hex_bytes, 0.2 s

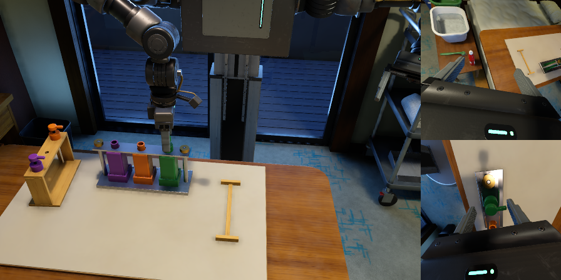R -118 638 830, -1 100 -1, 3 -1 -100, 68. L 467 473 760, -42 64 -65, -85 -3 53, 110. Base. Camera 820, 0 61 79, 100 -1 0

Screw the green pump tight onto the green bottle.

7F57FC8007EF80C2E460E800800800800800800000800800800
